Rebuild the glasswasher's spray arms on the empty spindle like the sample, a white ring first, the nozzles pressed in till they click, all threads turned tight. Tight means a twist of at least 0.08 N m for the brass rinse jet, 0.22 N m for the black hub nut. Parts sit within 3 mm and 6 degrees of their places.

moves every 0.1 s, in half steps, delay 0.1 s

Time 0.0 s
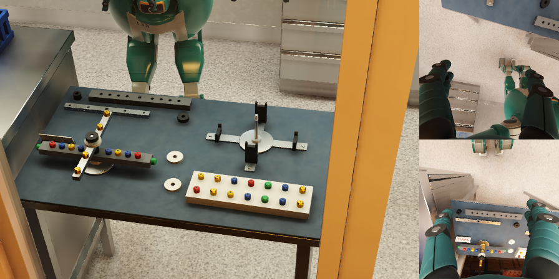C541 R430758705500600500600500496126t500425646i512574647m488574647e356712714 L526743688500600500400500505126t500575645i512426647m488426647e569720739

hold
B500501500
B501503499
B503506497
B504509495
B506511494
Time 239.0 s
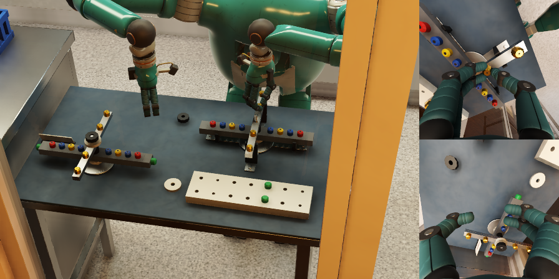C541 R447783614500600501514501401047t500467629i512532631m488531631e402728674 L522796630500600500588500548006t500511645i512488646m488488645e590738597

L499500496500604500500t500501500i500499500m500499500
L499500496500566500500t500502500i500498500m500498500
L499500498500518500500t500502500i500497500m500497500
L498500501500458500500
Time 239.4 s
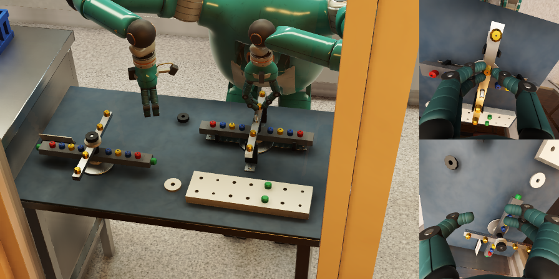C541 R447783614500600501514501401047t500467629i512532631m488531631e402728674 L522796630499600500600501491011t500514645i512486646m488486646e590740596

Re500502500 L498500501500412500500e499480504
L499500503500392500500t500500499i500500499m500501499
L501500502500390500500m500502500
L499500503501388502500e502478506
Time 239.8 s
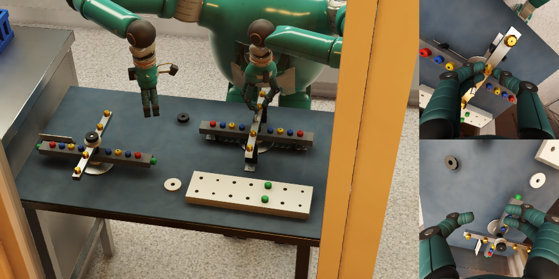C541 R447783614500600501514501401047t500467629i512532631m488531631e402728674 L522796630500600500587501550013t500515645i512485646m488485645e590737597

L498500501501388502500
L498498501500390500500
L498498501500390500500e499478504
L498500501501390502500
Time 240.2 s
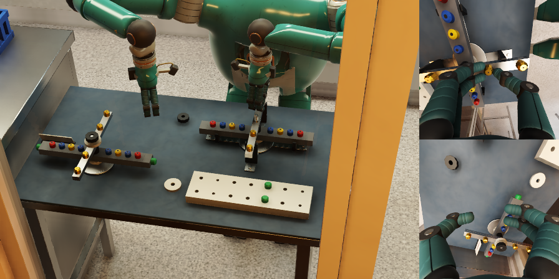C541 R447783614500600501514501401047t500467629i512532631m488531631e402728674 L521796630500600500523500597013t500516645i512485645m488486646e590732598

L497500499501388502500t500499500
L499502498500388500500e500478506
L497500499500390500500t500498500
L497500499501390502500
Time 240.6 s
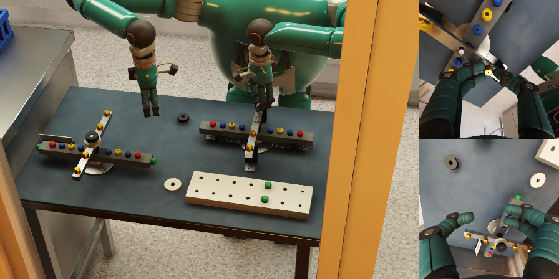C541 R447783614500600501514501401047t500467629i512532631m488531631e402728674 L521796630500600499444500583013t500516645i512485645m488486646e589728600

L499500498501388502500e501478508
L501500497500388500500
L499500498500388500500e499476509
L499500498501388502500
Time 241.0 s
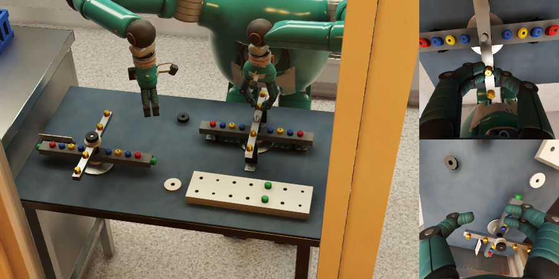C541 R447783614500600501514501401047t500467629i512532631m488531631e402728674 L521796630500600499401500516012t500515645i512485645m488486646e589723601

L499500498501390502500e501476510
L501500497502390499500t500500499m500501499
L501500497502390499500t500500501i500502501m500499500e498472513
L502500499500388500500t500501501
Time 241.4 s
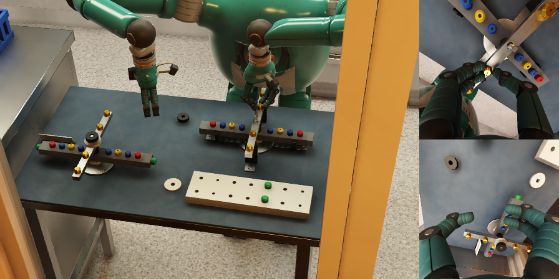C541 R447783614500600501514501401047t500467629i512532631m488531631e402728674 L521796629500600500421500439012t500514645i512485645m488486646e590718604

L502500499500396500500t500502501i500503501m500498501
L500500500500434500500t500499500i500499500
Lt500491497i500505498m500505499
L500500500500496500500t500483492i500511495m500512495
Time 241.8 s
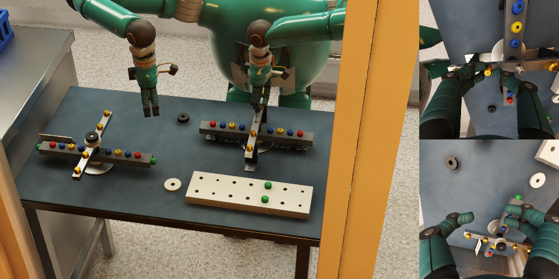C541 R447783614500600501514501401047t500467629i512532631m488531631e402728674 L521796629500600500469500405013t500515646i512486647m488484646e589715605

hold
Li500512495m500510496
L500498500t500487494
L500498500500508500500t500486494m500510497
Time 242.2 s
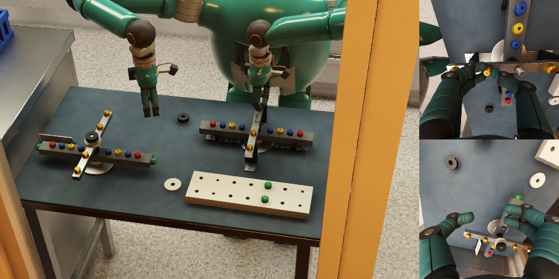C541 R447783614500600501514501401047t500467629i512532631m488531631e402728674 L521796629500600500469500405007t500511644i512488646m488487645e589715605

L498498501500542500500i500512495m500511496
L498500501500580500500t500485493e502512493
L498500501500598500500i500513495m500512496
L499498503500604500500t500485493
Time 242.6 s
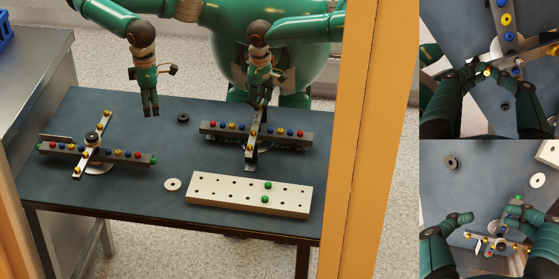C541 R447783614500600501514501401047t500467629i512532631m488531631e402728674 L521796629500600500428500430006t500511644i512488646m488487646e589718604

L499498503500604500500t500484492m500513495
L501500502498604501500i500513495e501520491
L501500502498604501500t500483491i500514494
L501500502499604498500t500482491m500514494
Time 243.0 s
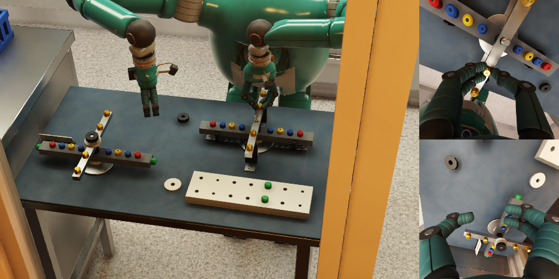C541 R447783614500600501514501401047t500467629i512532631m488531631e402728674 L521796630499600500400499500006t500511644i512489646m488487646e590723601

L500500500499602498500e499520492
L500500500500602500500i500515494
L503500501500604500500t500481491m500515494
L502500499500604500500t500481490i500515493m500515493e502516495
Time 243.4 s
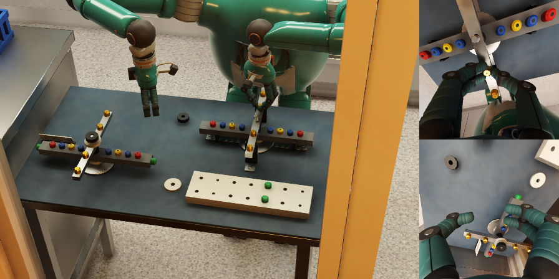C541 R447783614500600501514501401047t500467629i512532631m488531631e402728674 L521796630499600500427499568006t500511644i512489646m488488646e590728600

L502500499499604498500
L501500497498602501500
L501500497500602500500
L501498497500602500500e501518496
